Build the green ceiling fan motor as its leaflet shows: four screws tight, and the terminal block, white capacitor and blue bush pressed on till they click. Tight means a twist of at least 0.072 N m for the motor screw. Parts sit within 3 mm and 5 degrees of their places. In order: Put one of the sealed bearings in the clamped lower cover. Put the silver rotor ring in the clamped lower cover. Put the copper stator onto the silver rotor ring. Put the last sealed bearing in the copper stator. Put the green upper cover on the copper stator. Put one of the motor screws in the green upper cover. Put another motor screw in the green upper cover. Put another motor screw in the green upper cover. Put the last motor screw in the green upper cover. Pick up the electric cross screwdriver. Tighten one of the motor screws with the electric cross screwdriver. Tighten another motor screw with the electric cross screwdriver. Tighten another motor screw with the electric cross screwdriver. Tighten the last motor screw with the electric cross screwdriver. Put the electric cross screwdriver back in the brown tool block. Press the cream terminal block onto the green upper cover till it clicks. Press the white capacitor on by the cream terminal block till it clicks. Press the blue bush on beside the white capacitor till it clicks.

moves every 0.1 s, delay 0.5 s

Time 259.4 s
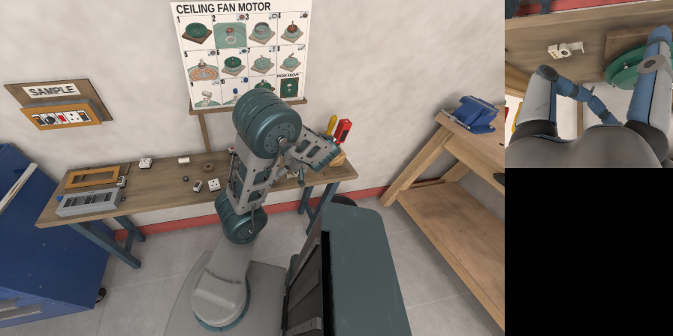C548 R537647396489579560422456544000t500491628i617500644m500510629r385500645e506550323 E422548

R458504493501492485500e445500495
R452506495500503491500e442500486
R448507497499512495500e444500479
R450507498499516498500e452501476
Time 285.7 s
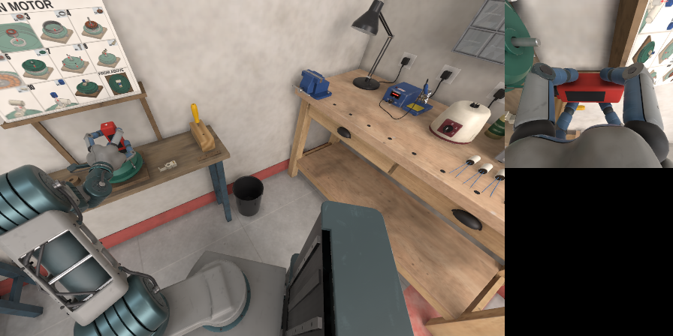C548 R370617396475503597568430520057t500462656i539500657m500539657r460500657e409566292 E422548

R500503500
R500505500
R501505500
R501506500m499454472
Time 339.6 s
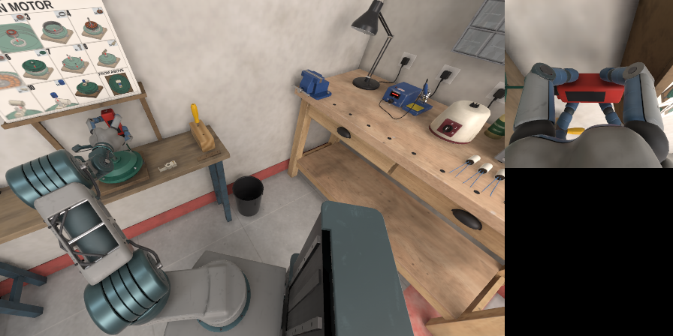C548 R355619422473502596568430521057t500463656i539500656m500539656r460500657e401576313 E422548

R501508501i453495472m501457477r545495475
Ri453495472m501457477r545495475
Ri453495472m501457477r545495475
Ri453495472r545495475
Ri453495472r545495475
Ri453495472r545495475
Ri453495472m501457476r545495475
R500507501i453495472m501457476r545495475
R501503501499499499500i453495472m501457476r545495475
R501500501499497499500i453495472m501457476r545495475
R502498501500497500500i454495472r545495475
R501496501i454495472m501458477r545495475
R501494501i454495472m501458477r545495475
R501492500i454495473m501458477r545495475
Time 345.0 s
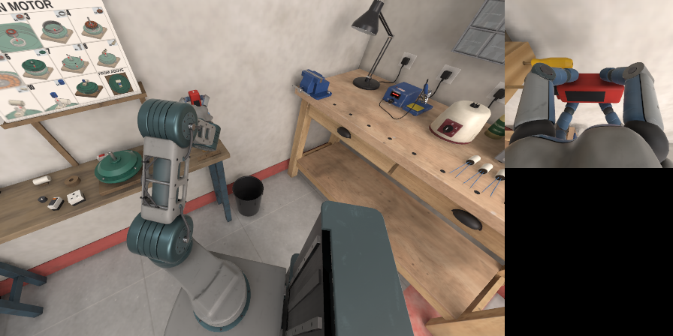C548 R438614451475503597568429520057t500463656i539500656m500538656r460500657e455562341 E422548

R500504499i454495473m501458477r545495475
Ri454495473m501458477r545495475
Ri454495473m501458477r545495475
Ri454495473m501458477r545495475
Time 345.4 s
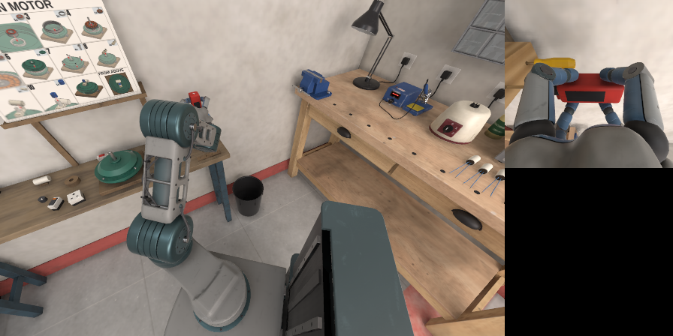C548 R438616451475503597568429520057t500463656i539500656m500538656r460500657e456563342 E422548

Ri454495473m501458477r545495475
Ri454495473m501458477r546495475
R500506500i454495473m501458477r546495475
R500516500i454495473m501458477r546495475
R500522500i454495473m501458477r545495475e503516511
R500531500t500529486i455500475m500455475r546500474
R499538501
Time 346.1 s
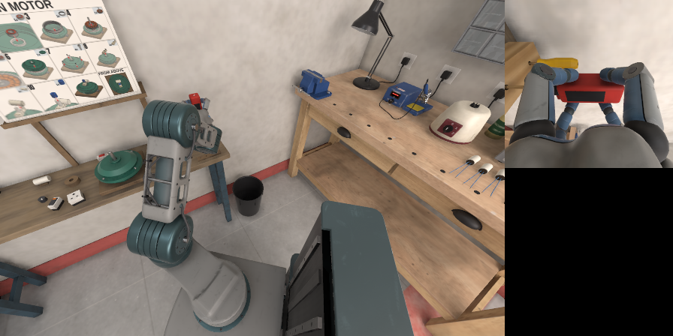C548 R438618451475503597568429520057t500463656i539500656m500538656r460500657e456564343 E422548

R500519502
R500507498
R499507500
R500505501
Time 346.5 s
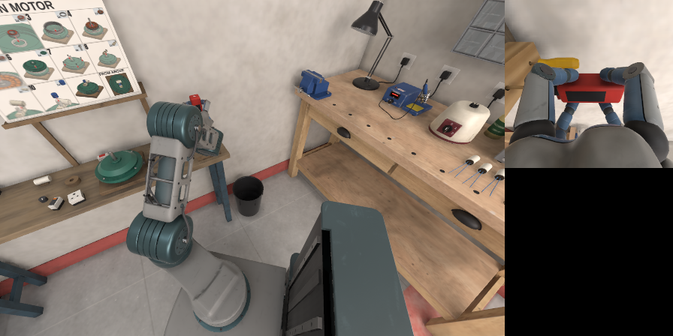C548 R437619452475501597569430518057t500463656i539500656m500539656r461500657e457567346 E422548

hold
R500499500
hold
hold
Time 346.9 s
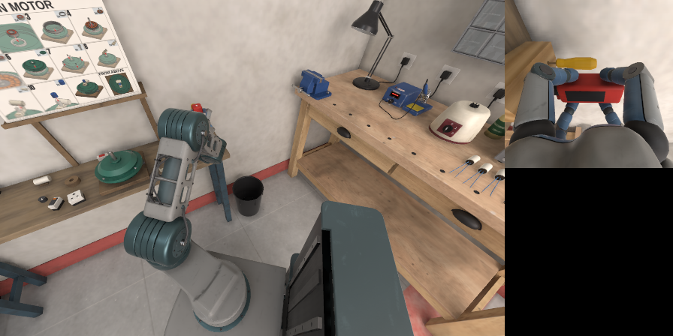C548 R438630451475503597568429520057t500463656i539500656m500538656r461500657e459573350 E422548

R500500500t500520492i469500486m500469486r532500486
Rt500505499i492500498m500492498r508500498
Rt500499500i502500500m500502500r498500500
Rt500497500i503500500m500503500r497500500
Rt500493500i506500500m500506500r494500500
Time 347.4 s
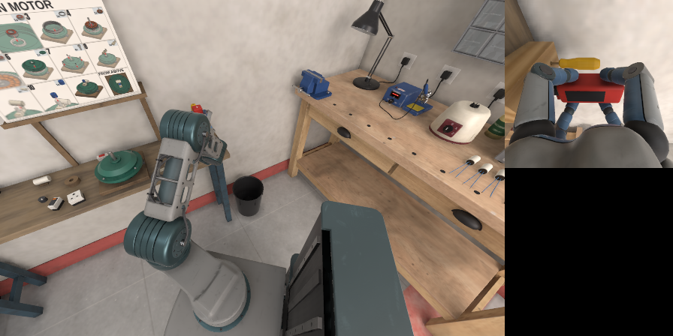C548 R438632451475503597568429520057t500463656i539500656m500538656r460500657e459575351 E422548

Rt500479500i520500500m500520500r481500500
Rt500477500i523500500m500523500r479500500
Rt500486500i515500500m500514500r487500500
Rt500497500i504500500m500504500r496500500
Rt500502501m500499501r501500500
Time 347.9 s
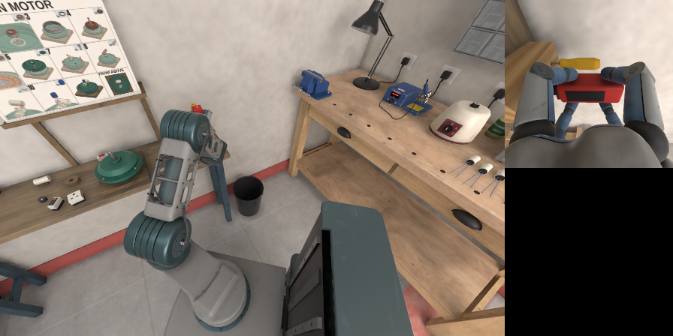C548 R438632451475503597568429520062t500460656i541500657m500541657r458500657e459575351 E422548

Rt500502501
hold
hold
hold
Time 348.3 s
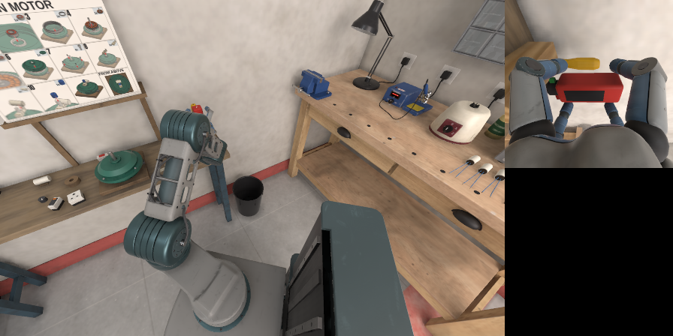C548 R438632451475503597568429520103t500438657i561500657m500561657r439500657e459575351 E422548

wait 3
R502500490499498497500
R506500480497496493500
R513498470496493489500
R520497467496491487500
R533498471496490486500
R546499477496489485500
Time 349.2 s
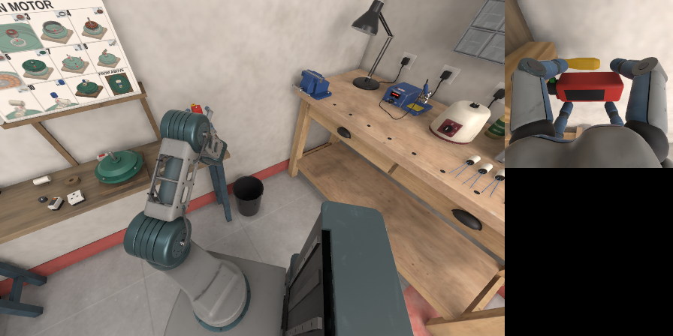C548 R438632451475503597568429520100t500440658i560500657m500560658r440500657e459575351 E422548

R554500482495490486500
R557501483495490486500
R556501483495490486500
R557501484495490486500
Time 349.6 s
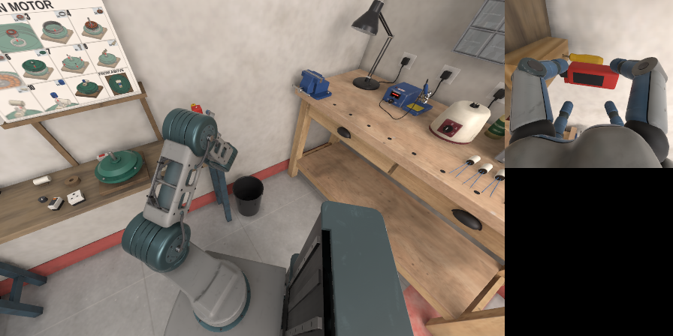C548 R444632439467513593553421530100t500440658i560500657m500560658r440500657e465570343 E422548

R557501484495490486500
R556501483495490486500
R556501483495491486500
R556501483495491485500
